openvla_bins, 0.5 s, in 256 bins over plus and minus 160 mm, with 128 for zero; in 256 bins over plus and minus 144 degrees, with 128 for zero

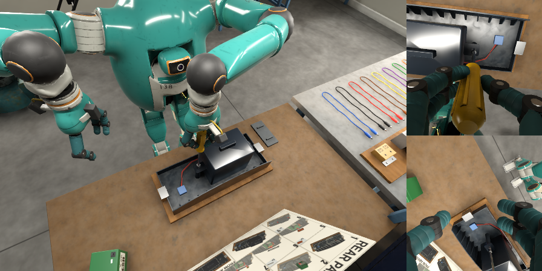R -260 16 493, -6 55 83, 4 -83 56, 55, tips 0 -37 146, 12 35 147, -12 35 147. L -8 19 559, -6 55 83, -86 40 -32, 12, tips 0 14 144, 12 -13 145, -12 -18 146. Base. Camera 742, 6 -55 -83

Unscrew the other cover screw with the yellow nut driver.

128 128 128 128 128 128 112 128 128 128 128 128 128 128 128 128 129 128 128 131 97 80 0 128 128 128 128 128 128 128 128 128 128 128 128
